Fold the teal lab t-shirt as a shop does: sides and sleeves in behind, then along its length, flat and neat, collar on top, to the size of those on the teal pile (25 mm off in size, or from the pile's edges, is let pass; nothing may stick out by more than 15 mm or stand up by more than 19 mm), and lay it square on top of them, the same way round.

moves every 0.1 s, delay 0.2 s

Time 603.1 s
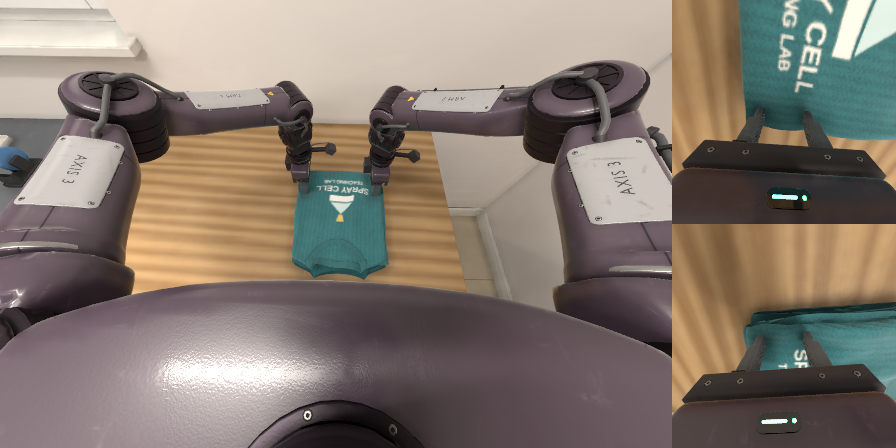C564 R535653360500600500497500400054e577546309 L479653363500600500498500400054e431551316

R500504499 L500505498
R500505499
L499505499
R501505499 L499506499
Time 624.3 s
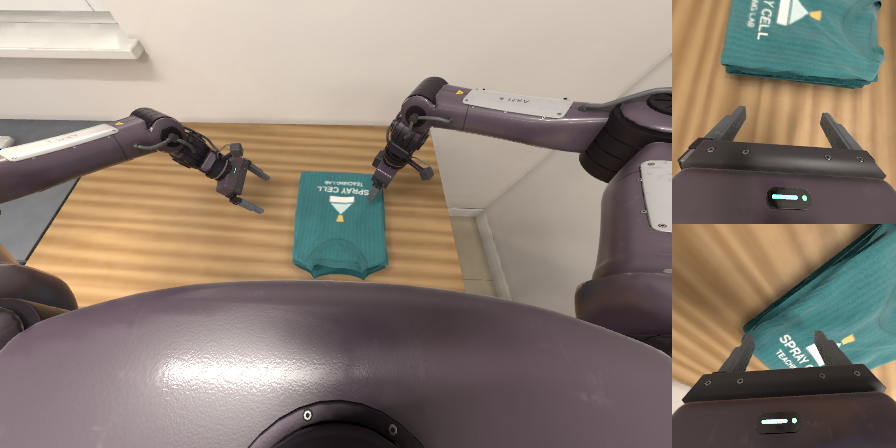C564 R536642351485599502445494417087e597548301 L450643346557582497497499400108e384552284

R520498492503488507504
R518498491504490508500
R517499491504491509504
R518499491504491509500
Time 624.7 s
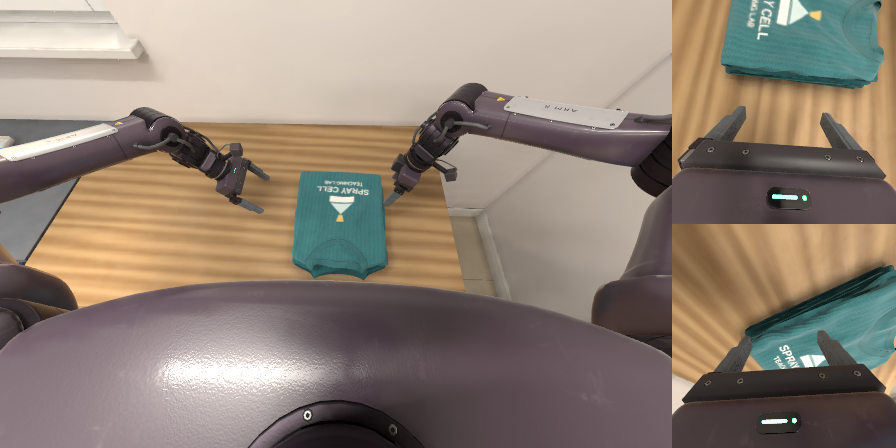C564 R546641347472596503464492407095e609546293 L450642346557582497497499400108e384552284

R517499490504491509504
R517500489504491509500
R516501489504491508503
R515501489504492508500
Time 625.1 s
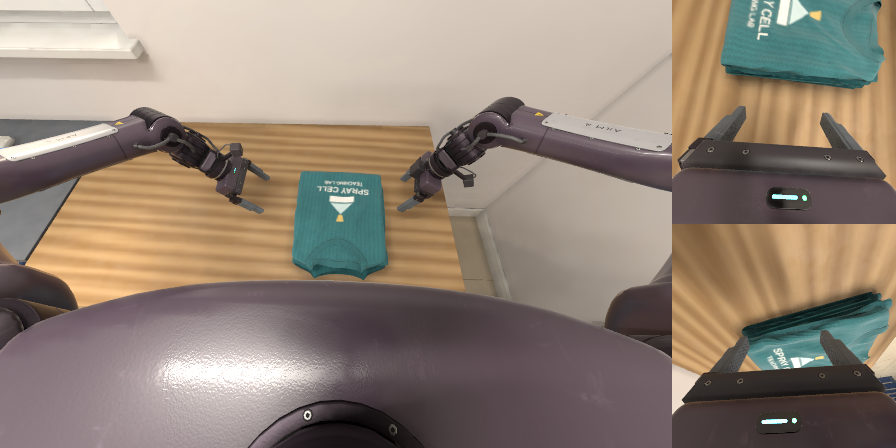C564 R554641343459591504479495402103e618547282 L450642346557582497497499400108e384552284

R514501490504493508503
R513501491504494507500
R511501492503495506500
R507501493502496504500
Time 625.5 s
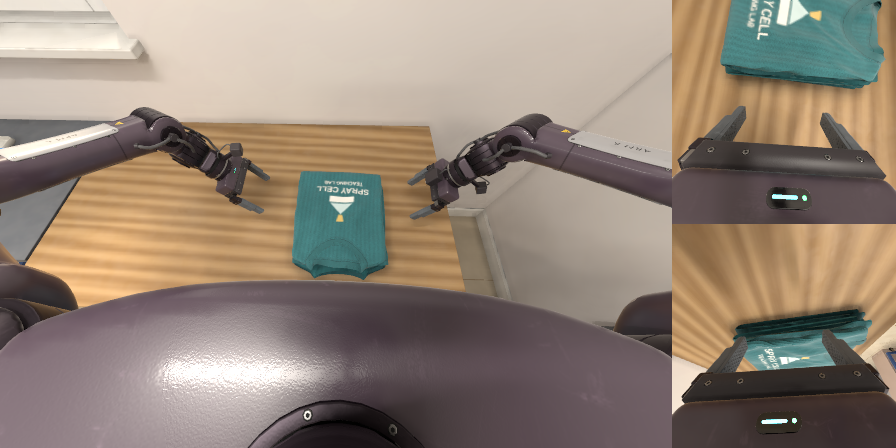C564 R560641339448585504491499400109e624549274 L450642346557582497497499400108e384552284

R504500495501497502500
R502500497
hold
hold
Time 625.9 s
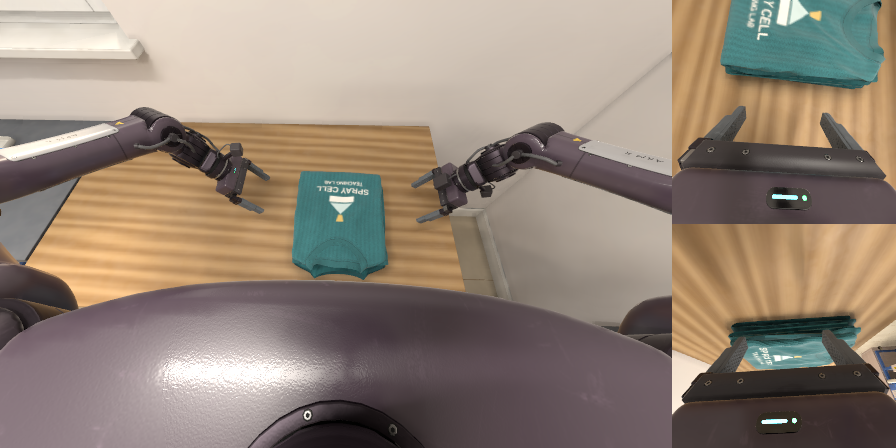C564 R563642337443582503497501400109e626549270 L450642346557582497497499400108e384552284

hold
hold
hold
R499499499
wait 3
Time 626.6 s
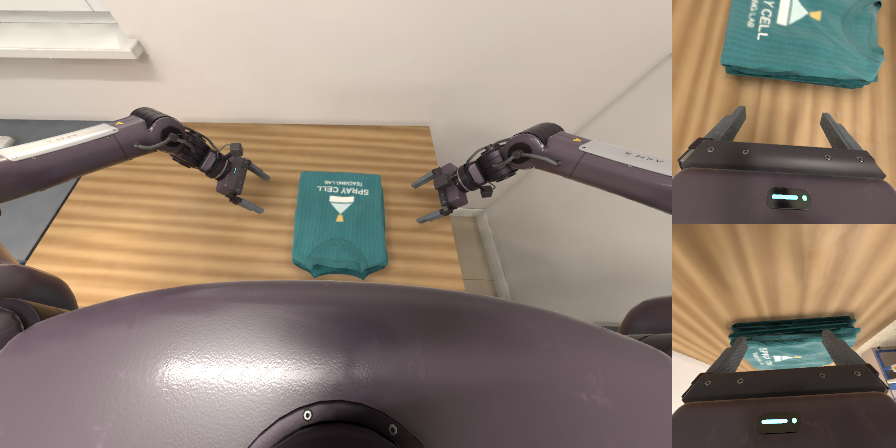C564 R563642337443582503497501400109e626549270 L450642346557582497497499400108e384552284

R501497498e500506498 L499497498500500501500e500503499
R502494497500500498500e501503498 L498494496500500502500e499502498
R503490495500500495500 L497490494500500504500e498499499
R502487494500499494500 L497487493501500506500
R503487493500500493500 L496487491500500507500
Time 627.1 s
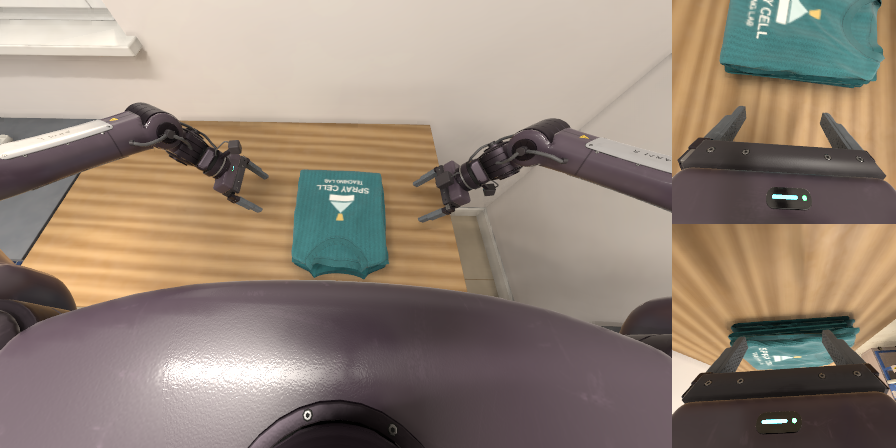C564 R563639336444583503496501400109e626548269 L449639346556583497497498400108e383551283

R504485494500500493500 L496485491500500507500
R504485493500500493500 L495485491500500507500
R504485493500500492500 L495484491501501508500
R504485493499500492500 L496484491501501508500
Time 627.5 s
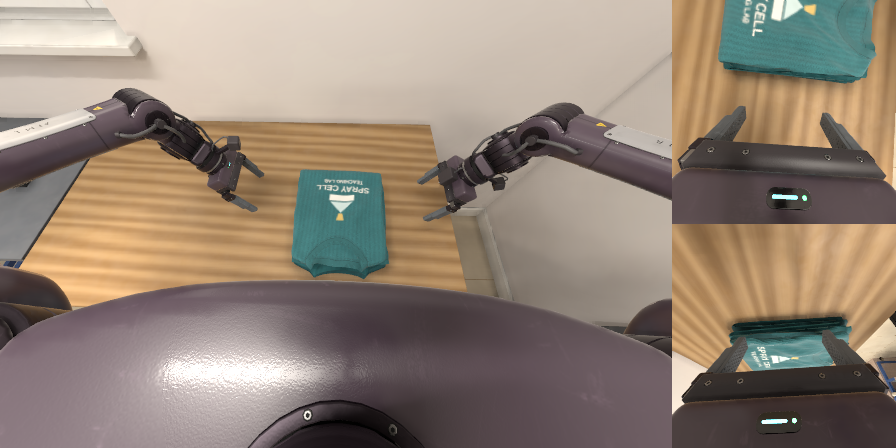C564 R565633334453588503497502400109e627545267 L448634343547588498497499400108e382548281

R504485493499500493500 L496485491500500507500
R504485493500499493500 L496485491500500507500
R504484493500499493500 L496484491500500508500
R504485492500500492500 L495484491500500508500
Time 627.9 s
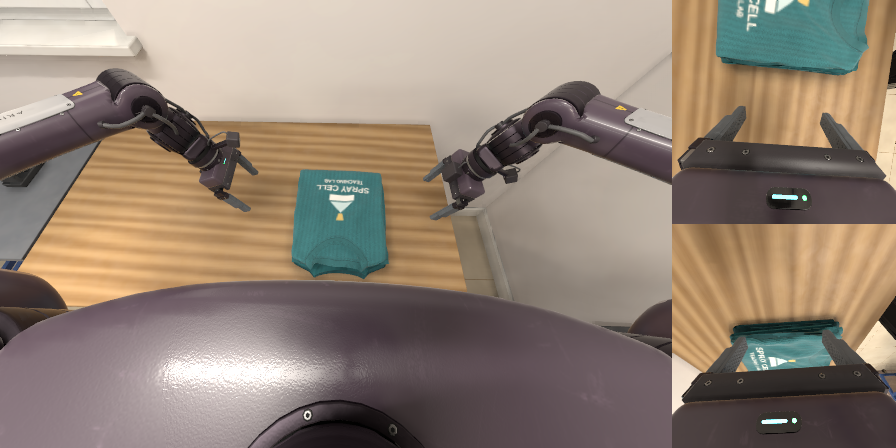C564 R567627331464593502497501400109e628543267 L446627339537593499497500400108e381545279

R504485492499500492500 L495484491500500507500
R503485493499500493500 L496486491500500507500
R503487494500500494500e496490505 L497487492500500506500e503490504
R503490495500500495500e497489504 L497489494500500505500e504487504
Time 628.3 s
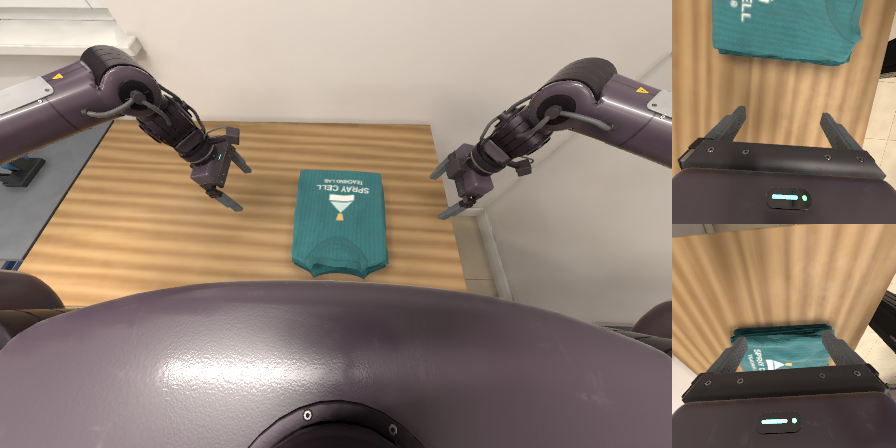C564 R568620328475597502498501400109e627540267 L443620336526597499497500400108e380543279

R502493496500500497500e497492504 L498492495500500504500e504491504
R501496498 Le503496504
R500498499
hold
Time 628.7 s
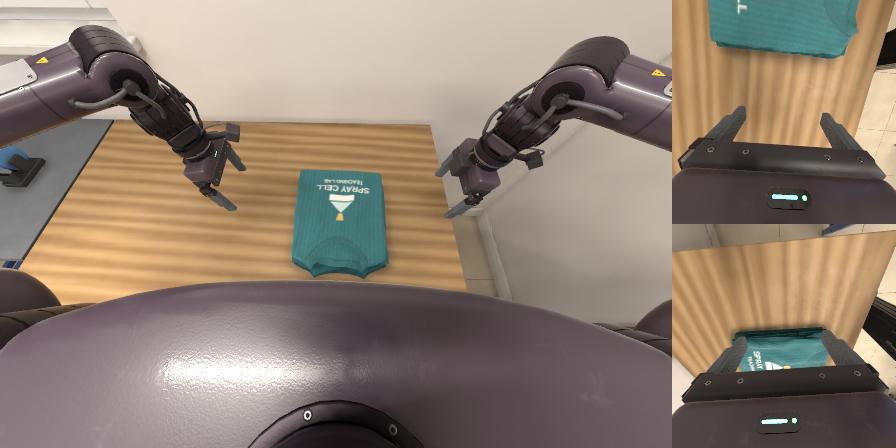C564 R570616327482598502498501400109e627536267 L442615333518598500498500400108e381539279

hold
L500499499
hold
L499499499
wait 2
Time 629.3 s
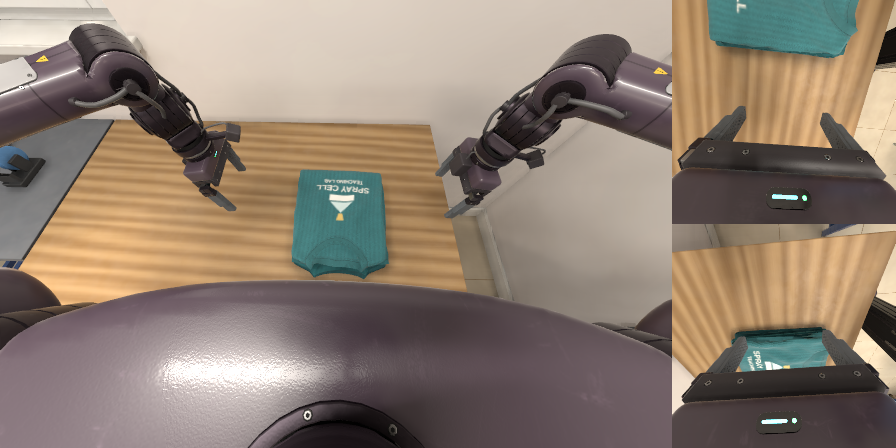C564 R570615327482598502498501400109e626536267 L442615333518598499497500400108e381538279

hold
hold
hold
hold
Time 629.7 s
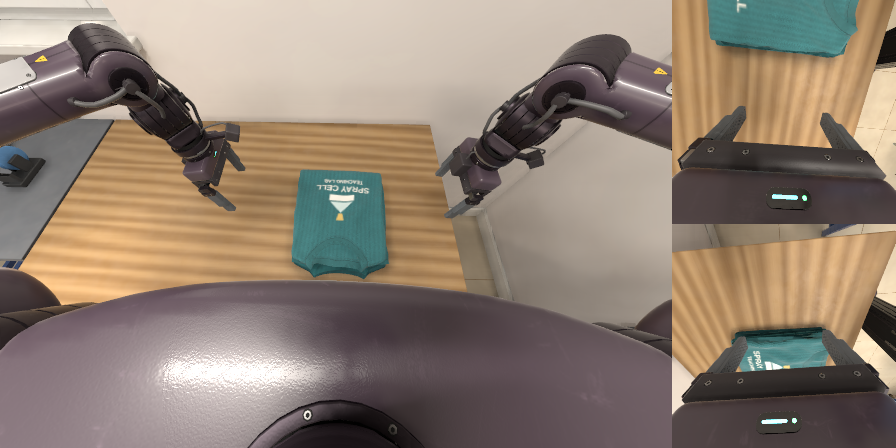C564 R570615327482598502498501400109e626536267 L442615333518598499497500400108e381538279

hold
hold
hold
hold
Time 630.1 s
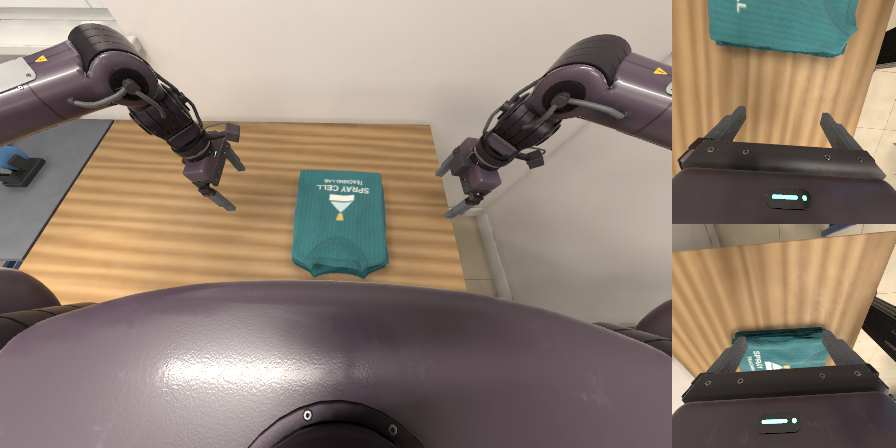C564 R570615327482598502498501400109e626536267 L442615333518598499497500400108e381538279

done
